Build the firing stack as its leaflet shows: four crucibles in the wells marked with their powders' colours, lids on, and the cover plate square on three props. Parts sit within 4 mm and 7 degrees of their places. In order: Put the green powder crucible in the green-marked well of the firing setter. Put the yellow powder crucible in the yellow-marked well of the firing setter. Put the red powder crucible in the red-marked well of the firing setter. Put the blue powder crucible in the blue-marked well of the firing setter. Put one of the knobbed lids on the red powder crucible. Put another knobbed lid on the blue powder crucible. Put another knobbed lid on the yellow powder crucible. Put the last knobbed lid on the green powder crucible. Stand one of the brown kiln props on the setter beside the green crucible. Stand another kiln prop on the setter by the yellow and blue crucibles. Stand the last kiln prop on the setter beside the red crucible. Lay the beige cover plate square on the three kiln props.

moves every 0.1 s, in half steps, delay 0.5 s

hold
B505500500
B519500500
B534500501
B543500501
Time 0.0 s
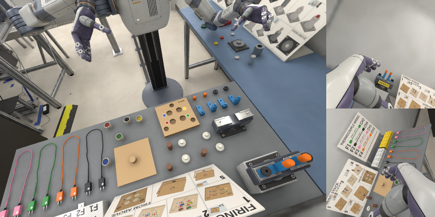C557 R435568364565534432424535445096t515488623i521606624m504606625r487607622l472604602e345564413 L575590400444519420432544558096t515512623i521394624m504394625r487393622l472396602e569644515

B540500501
B528500500
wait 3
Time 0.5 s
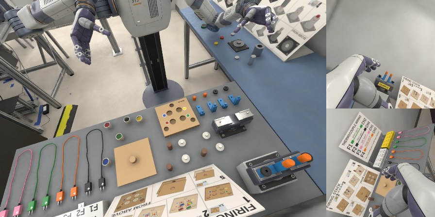C557 R437567356565533432424534445096t515488623i521606624m504606625r487607622l472604602e347564406 L577590392444519419432544558096t515512623i521394624m504394625r487393622l472396602e571644509

hold
hold
hold
hold
hold
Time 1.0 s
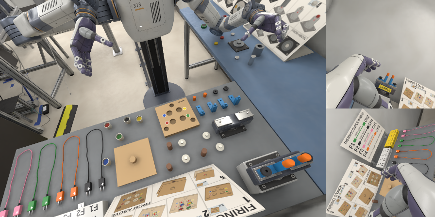C557 R440568346565534432424535445096t515488623i521606624m504606625r487607622l472604602e351564394 L580590382444519420432544558096t515512623i521394624m504394625r487393622l472396602e575644497

hold
Ri498500500m500487500r500495501
Ri496500500m500461491r500472499l501485506
Ri495500500m501444468r501440477l505454502
Rm502454454r502442452l507437477
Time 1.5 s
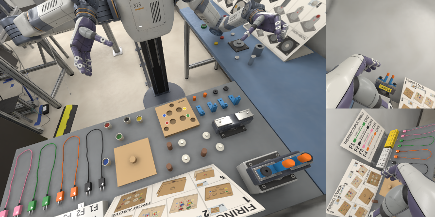C557 R440568346565534432424535445096t515488623i521606624m504606625r487607622l472604602e351564395 L580590382444519420432544558096t515512623i521394624m504394625r487393622l472396602e574644498

Ri498500500m502478460r505467448l506453454
Rr502493468l504483460
Rr500500489l500499479
Rr500500497l501500496
Rl501500496
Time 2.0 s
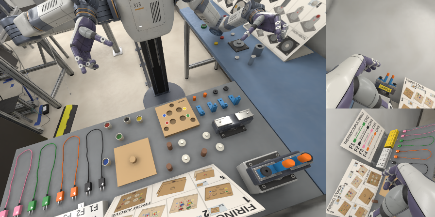C557 R440568346565534432424535445078t515488623i517605624m505556605r485558610l473571608e351564394 L580590382444519420432544558096t515512623i521394624m504394625r487393622l472396602e574644498

R504504501501498498500l501500498
R513510503507496494500
R522520507513492486500l500501499
R534528512520488481500
R544534518526486473500
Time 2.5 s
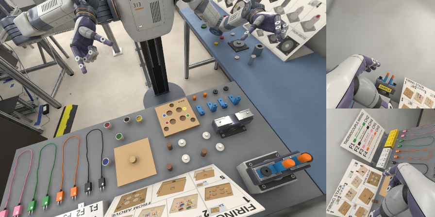C557 R440568346565534432424535445072t515488623i515605624m506544575r490540567l479538562e351564394 L580590382444519420432544558096t515512623i521394624m504394625r487393622l472396602e574644498

R554538526533482467500e502526491
R562540534540480461500e502530491
R569540542548480455500e502532491
R573532552557482446500e502536491
R577524561565484440500e502538491
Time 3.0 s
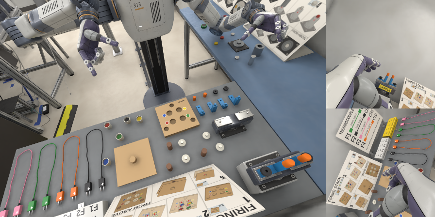C557 R446572348572533439432547445072t515488623i515606624m506544575r490540566l479539559e351566394 L580590382444519420432544558096t515512623i521394624m504394625r487393622l472396602e574644498

R574510566574486434500e504546493
R571492569583490429500e501548496
R562472565592492425500e500554500
R552452557600496421500e499554504
R539432542607500419500e498556507
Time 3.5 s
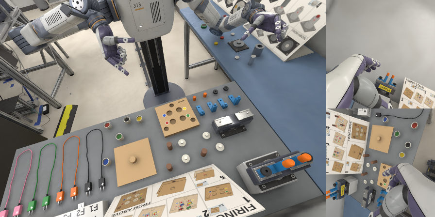C557 R463581359590521462465586464072t515488623i515606624m506544574r490540566l479539559e352572391 L580590382444519420432544558096t515512623i521394624m504394625r487393622l472396602e575645497

R521416519618504419500e495554512
R502408491624506419500e495560514
R482408461628510418500e496562517
R462420433630512420500
R443438405630514420500
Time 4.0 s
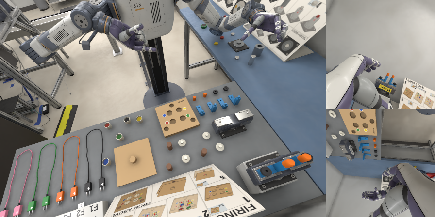C557 R479574374594486470525590535072t515488623i515606624m506544574r490540566l479539559e353584390 L580590382444519420432544558096t515512623i521394624m504394625r487393622l472396602e575645497

R425464385631516421500
R414496371629520424500
R402528364629522424500
R396560367625524425500e493552537
R393588381620526428500e493550539
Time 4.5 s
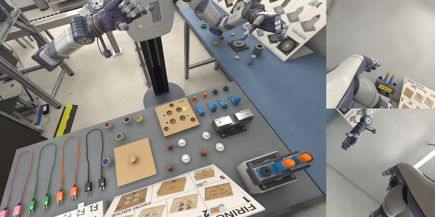C557 R475553366575477438561486578072t515488623i515606624m506544574r490540566l479539559e352597394 L580590382444519420432544558096t515512623i521394624m504394625r487393622l472396602e574644498

R396612399614530436500e491542539
R399628420607532442500e489534540
R405640442602534445500e489530540
R413638464593534452500e489524538
R422634485584532458500e490520535
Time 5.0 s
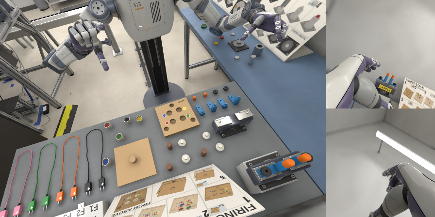C557 R452559334559516421528404501072t515488623i515606624m506544574r490540566l479539559e349610402 L580590382444519420432544558096t515512623i521394624m504394625r487393622l472396602e574644498

R432628499577530464500
R441614511567528471500
R451596519558526475500
R460580522549522481500
R469562522540518486500
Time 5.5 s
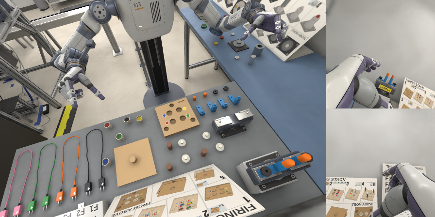C557 R428592319557553437476437426072t515488623i515606624m506544574r490540566l479539559e347618412 L580590382444519420432544558096t515512623i521394624m504394625r487393622l472396602e575644498

R476548519529512491500
R485530514519508493500
R494516508510504498500
hold
hold
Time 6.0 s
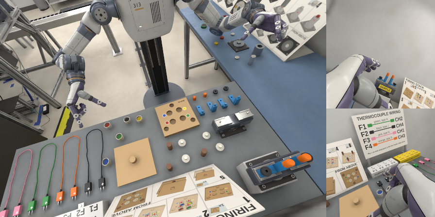C557 R416617323559567455449488415072t515488623i515606624m506544574r490540566l479539559e344621419 L580590382444519420432544558096t515512623i521394624m504394625r487393622l472396602e575645498

hold
R503518497t500505501i500495501
R509538494t500512501i500489501
R514564490t500513501i500486501
R515576488t500513500i500486500
R516582490t500512500i500487500
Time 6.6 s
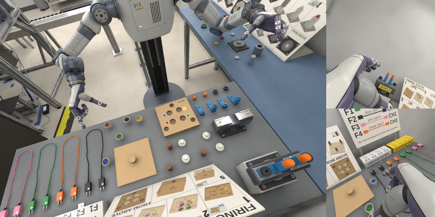C557 R413623326560569460444500417072t515488623i515606624m506544574r490540566l479539559e344621421 L580590382444519420432544558096t515512623i521394624m504394625r487393622l472396602e575645498

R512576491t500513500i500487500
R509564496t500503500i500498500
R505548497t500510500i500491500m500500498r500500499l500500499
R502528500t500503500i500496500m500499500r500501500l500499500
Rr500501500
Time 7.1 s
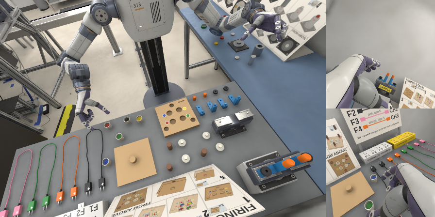C557 R415633324560569460445500417050t515502624i515590625m506544574r490540566l479539559e347627423 L580590382444519420431544558096t515512623i521394624m504394625r487393622l472396602e575645498

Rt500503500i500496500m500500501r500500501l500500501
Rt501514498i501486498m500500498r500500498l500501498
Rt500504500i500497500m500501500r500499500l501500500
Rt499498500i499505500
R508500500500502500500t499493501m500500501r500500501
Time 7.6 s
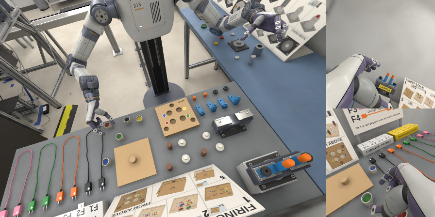C557 R417647323560569460445500417029t515516624i515576625m506544573r490540566l479539559e351634426 L580590382444519420432544558096t515512623i521394624m504394625r487393622l472396602e575645498

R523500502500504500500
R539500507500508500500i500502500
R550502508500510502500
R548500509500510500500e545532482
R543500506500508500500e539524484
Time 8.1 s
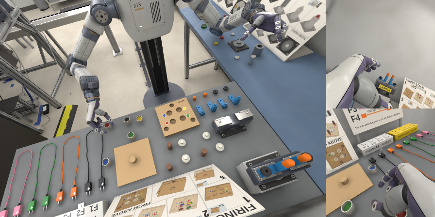C557 R417647323560569460445500417021t515521624i516571625m506544574r490540566l479539559e351634426 L580590382444519420432544558096t515512623i521394624m504394625r487393622l472396602e575645498

R528500505500506500500e526516489
hold
hold
hold
R518506489
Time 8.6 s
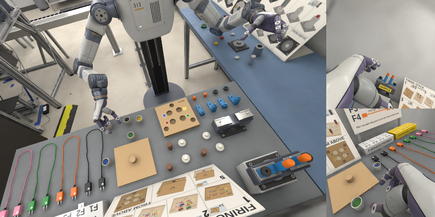C557 R426647324557570457440500420028t515517625i515576625m506544574r490540566l479539559e359641423 L580590382444519420431544558096t515512623i521394624m504394625r487393622l472396602e575644498

R538512478
R552522470
R552530470
R538536478
R523540486
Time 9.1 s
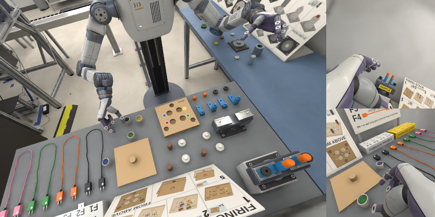C557 R430647325556570455437500422028t515517625i515576625m506543574r490540566l479539559e363643422 L580590382444519420432544558096t515512623i521394624m504394625r487393622l472396602e575644498

R509534494
R504528499
Re497500503
R500506500
hold
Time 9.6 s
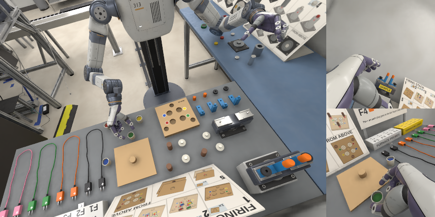C557 R440654319556570455438500422028t515517625i515576625m506543574r490540566l479539559e373648417 L580591382444519420431544558096t515512623i521394624m504394625r487393622l472396602e575644498

hold
hold
Rt500512500i500489501
Rt500505499i500497500r500500499
Rt501506499i501496499m500500497r500500497l500501498
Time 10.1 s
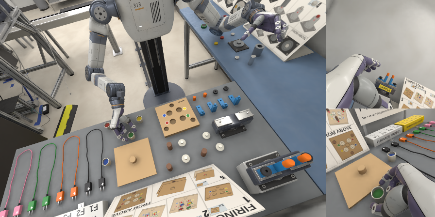C557 R441659318556570455437500422028t515517625i515576625m506543574r490540566l479539559e375649418 L580590382444519420432544558096t515512623i521394624m504394625r487393622l472396602e575644498

Rt500505500i500495500m499500500r499500500l500501500
Rt500503500i500496500m500500501r500500501l500500501
Rt500503500i500496500m500500502
hold
Rt500504499i500496499m500500498r500500498l500500498
R502492501i500495499m500500497r500500497
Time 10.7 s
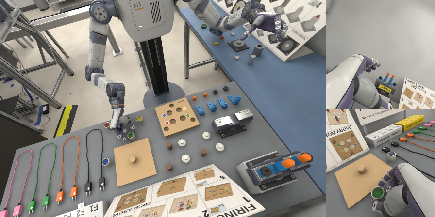C557 R441659318556570455437500422018t515524624i516571625m506544573r490540564l479539558e375649418 L580590382444519420432544558096t515512623i521394624m504394625r487393622l472396602e575644498

R507478502m500500497l500500497
R527466508500496500500m500500497r500500497
R556466517500494500500t501504499m500500497l500501498
R583474526500490500500r500501498e546510478
R599480531500490500500e556512477
R603486532500488500500e559512479
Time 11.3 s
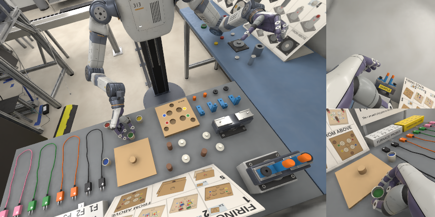C557 R441658318556570455437500422015t515526624i515568625m506543572r490540564l479539558e375649417 L580590382444519420432544558096t515512623i521394624m504394625r487393622l472396602e575644498

R605492531500486500500e563514482
R605496531500484500500e564512484
R605498533500484500500e564510486
R603498534500486500500e565508488
R603498532500486500500e568506491
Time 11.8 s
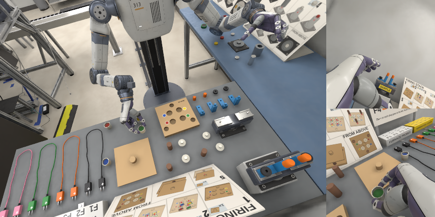C557 R458651323558570459443500418015t515526624i515568625m507543569r490541561l478540556e383650413 L580590382444519420432544558096t515512623i521394624m504394625r487393622l472396602e575644498

R599500531500488498500e566504493
R587502527500490498500e555498490
R572506523500492500500e536490479
R554508517500494500500e521488478
R534510510e514492488
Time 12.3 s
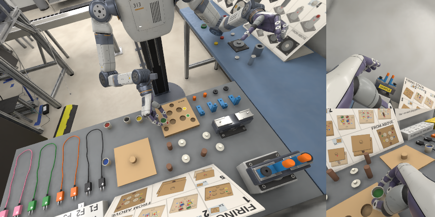C557 R484650332563570466453499412015t515526624i515568625m507543569r490541561l478540556e399653409 L580590382444519420431544558096t515512623i521394624m504394625r487393622l472396602e575644498

hold
hold
R498500500t500504499l501500499
hold
R500500500
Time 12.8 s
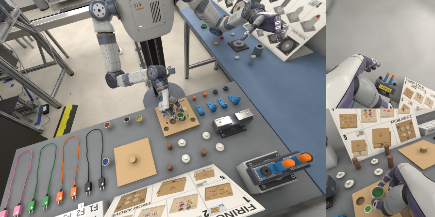C557 R503651338565570471459499409015t515526624i515567625m507543569r490541561l478540556e411652405 L580591382444519420431544558096t515512623i521394624m504394625r487393622l472396602e575644498

R500502502
R501506504
R500510502
R500514500
R500516500
R500516500
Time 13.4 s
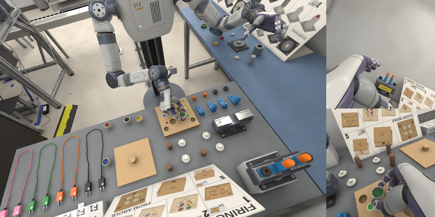C557 R504652338566569471460500408015t515526624i515567625m507543569r490541561l479540555e412652405 L580590382444519420432544558096t515512623i521394624m504394625r487393622l472396602e574644498

R500512500
R500510500
hold
hold
hold
